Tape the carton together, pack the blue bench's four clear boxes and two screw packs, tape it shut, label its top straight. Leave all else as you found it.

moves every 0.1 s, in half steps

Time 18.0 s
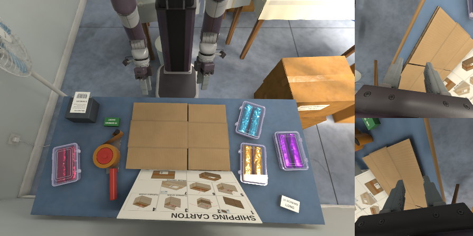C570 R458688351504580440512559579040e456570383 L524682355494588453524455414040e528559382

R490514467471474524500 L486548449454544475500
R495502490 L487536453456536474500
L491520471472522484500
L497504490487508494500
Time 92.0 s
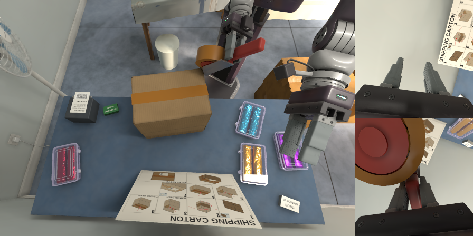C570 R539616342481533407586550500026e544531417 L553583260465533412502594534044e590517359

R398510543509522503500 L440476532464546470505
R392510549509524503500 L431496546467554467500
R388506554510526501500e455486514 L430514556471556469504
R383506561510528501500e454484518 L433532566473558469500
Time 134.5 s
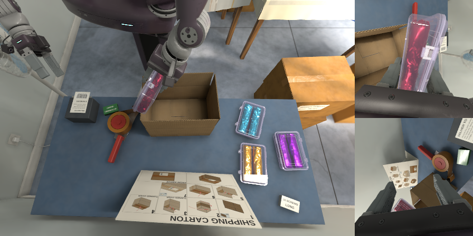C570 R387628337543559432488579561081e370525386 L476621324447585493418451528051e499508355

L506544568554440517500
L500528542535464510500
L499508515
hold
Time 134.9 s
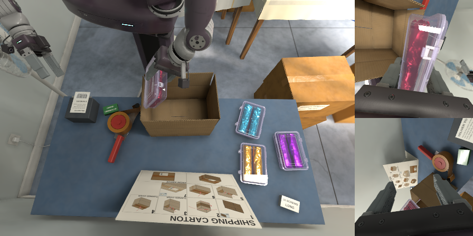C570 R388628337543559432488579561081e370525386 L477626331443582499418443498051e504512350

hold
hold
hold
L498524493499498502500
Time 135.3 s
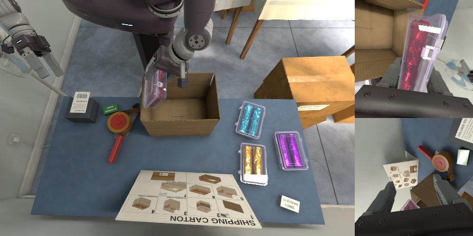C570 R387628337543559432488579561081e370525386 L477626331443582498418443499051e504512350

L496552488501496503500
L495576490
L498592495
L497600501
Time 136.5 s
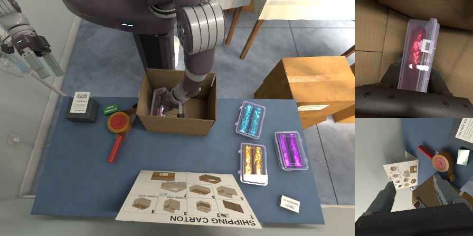C570 R387628337543559432488579561081e370525386 L474685328442581498419442497051e510569326

L494538504501500498510
L499514504503500499503
L504490501501500498506
L508478503
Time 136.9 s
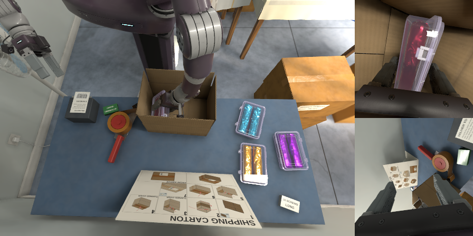C570 R387628337543559432488579561081e370525386 L474688328442582498418442497067e510573326

L508478503500500500524
L508482503
L510488501
L510508501
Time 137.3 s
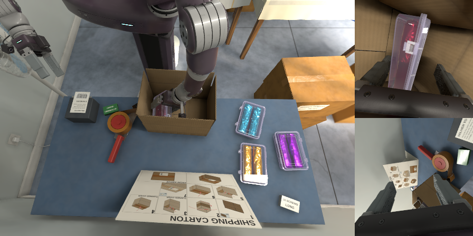C570 R387628337543559432488579561081e370525386 L476685328442582498418442497092e512569326

L508528503
L504538501
L501538503
L501534503
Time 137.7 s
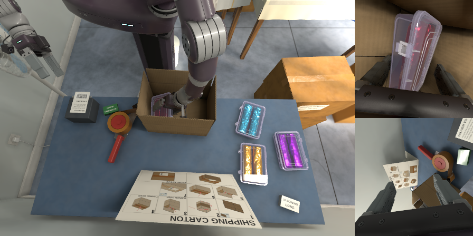C570 R387628337543559432488579561081e370525386 L477693329442581498419442497092e513577326

L503524503
L512500502
L518474502
L516452501
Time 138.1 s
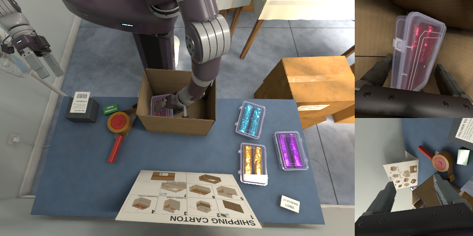C570 R387628337543559432488579561081e370525386 L480692329442582498418442497092e515577327

L509444503
L505460504
hold
hold
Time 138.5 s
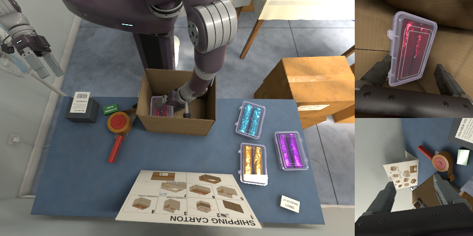C570 R387628337543559432488579561081e370525386 L481685329442582498418442497091e517570328

hold
L504454501500500500492
L508410501500500500481
L510394501
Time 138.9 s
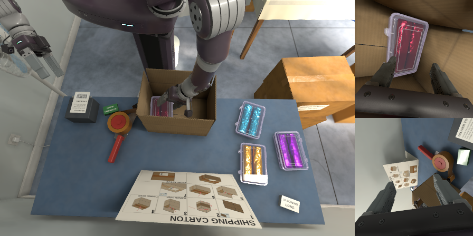C570 R388628337543559432488579561081e370525386 L482674329443582497418443497072e517560329

L509394503500500500489
L509392503
L510394501499500502491
L511396500499502502500
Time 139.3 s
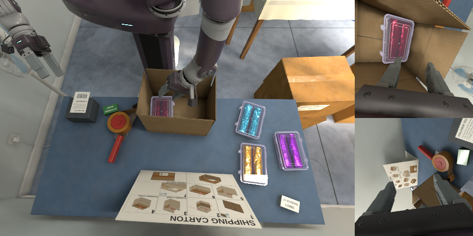C570 R387628337543559432488579561081e370525386 L485651329443582497418443497052e516538335

L517402493496506501500
L544424477480522491500
L571450461464540483508
L593466452457554477500
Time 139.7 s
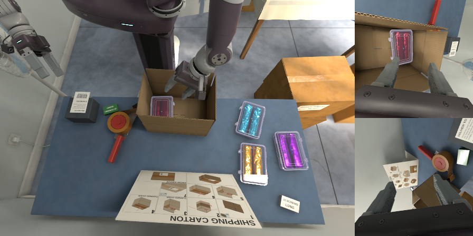C570 R387628337543559432488579561081e370525386 L495637323449586492416452524060e515522345

L604472450457558472505
L612476452458558468500
L615480462465558467505
L615490472471556467500
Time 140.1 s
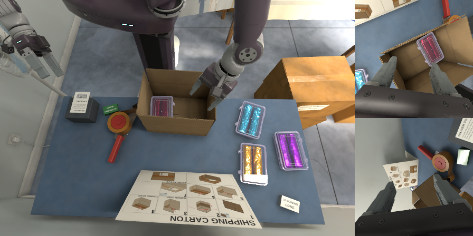C570 R388628337543559432488579561081e370525386 L519632313464592485429483568071e519519349

L612504482480554467505
L608520493485554469500
L605532503490556473505
L599544513495556477500
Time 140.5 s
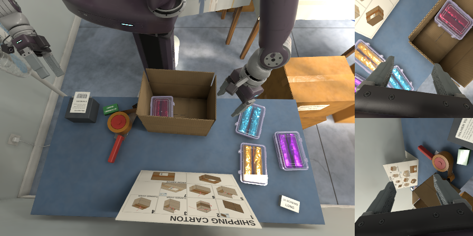C570 R387628337543559432488579561081e370525386 L540636312476596486456502590081e528524349

L597556519499554478504
L595566525501552479500
L594574528503554480505
L596578529503552480500
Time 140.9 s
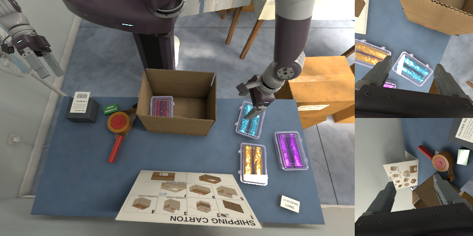C570 R388628337543559432488579561081e370525386 L563652317486599495500505600090e539538347

L598578528503550480504
L598576528505550480500
L595568527505546480500
L560542517503528486500
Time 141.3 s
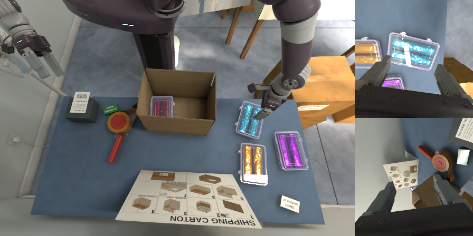C570 R388628337543559432488579561081e370525386 L583668322497600500533501594094e549555347

L521514507
hold
hold
hold
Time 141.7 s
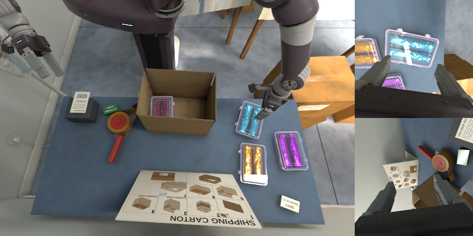C570 R387628337543559432488579561081e370526386 L584668322499600500535500594094e550557348

hold
L499530497
L498560495498500499500
L496574492
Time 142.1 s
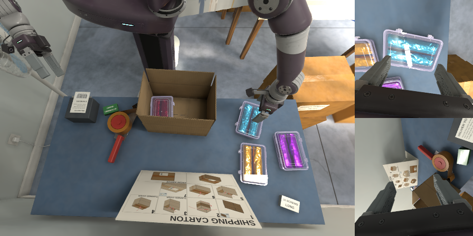C570 R388628337543559432488579561081e370525386 L584677321499600500535500594094e551563347

L497572490499502497500
L496570492
L496564494
L497550497
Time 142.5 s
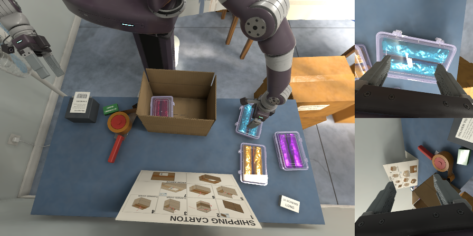C570 R388628337543559432488579561081e370525386 L584692319500600500536500593094e551578345

L498532499
L499514502
L499502502
hold
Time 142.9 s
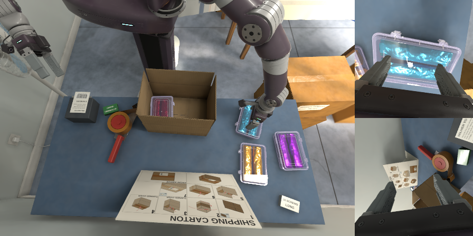C570 R387628337543559432488579561081e370525386 L584694319500600500536500593094e551582345

hold
L499502502
L499504502
hold
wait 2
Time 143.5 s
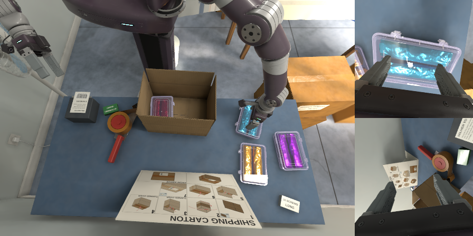C570 R387628337543559432488579561081e370525386 L584695319500600500536500593094e551582345

L501504522500516500500
L504504542500530500500
L507506553500536500500
L507506553500538500500
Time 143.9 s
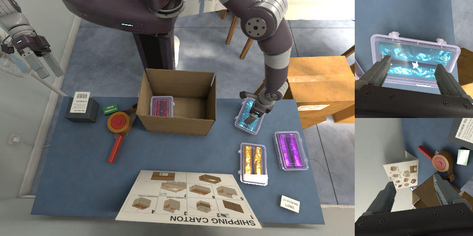C570 R387628337543559432488579561081e370525386 L586695326500600499554500584094e553580348

L507504553500538500500
L506504551500536500500
L503506533500522500500
L499506515
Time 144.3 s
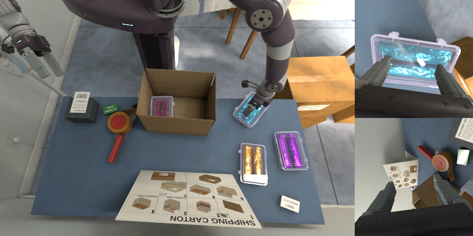C570 R387628337543559432488579561081e370525386 L587695334500600499570501572094e555579353

hold
hold
L498474506
L499448508501498498495
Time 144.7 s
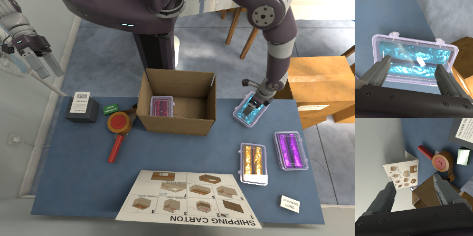C570 R388628337543559432488579561081e370526386 L587691334501600499570500572094e555577353

L504444514495482490500
L506460525491464484487
L512478534484450480500
L517490538479442476493
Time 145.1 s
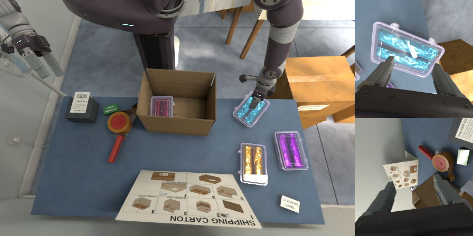C570 R387628337543559432488579561081e370525386 L589685340514599492546500589073e555566357

L517492538475438474500
L515488537471438473493
L512482538469442474500
L506478536466444476492
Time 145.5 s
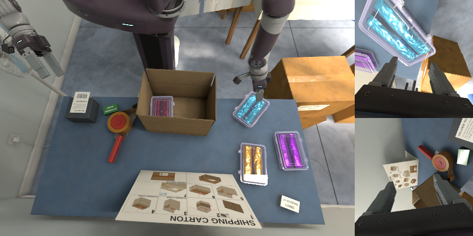C570 R388628337543559432488579561081e370525386 L593682347538591484504516599059e554563364

Re502500501 L499474527459446479500e503496527
L490472516450450485492
L482470504444458489500
L472468495441464492493
